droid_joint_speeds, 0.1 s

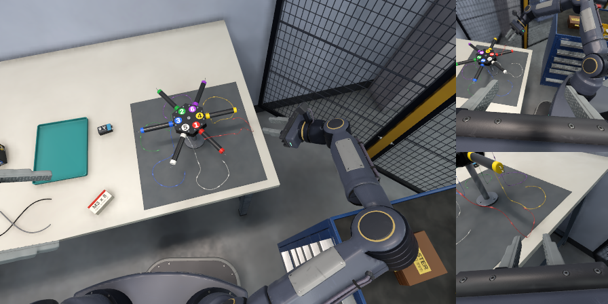R joints 50 53 37 70 13 53 81, 611 -321 916, 43 71 -56, 85 -52 0, 35. L joints -42 -26 -14 108 12 71 132, 278 113 1256, 25 -73 -63, -95 -32 -1, 110. Torso joints 504. Camera 187 -182 1698, 39 0 -92, -1 -100 0

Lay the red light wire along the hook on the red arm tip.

[-0.06, 0.08, -0.02, -0.27, -0.10, 0.42, -0.08, 0.68, 0.00, 0.00, 0.00, 0.00, 0.00, 0.00, 0.00, 0.00, 0.000]
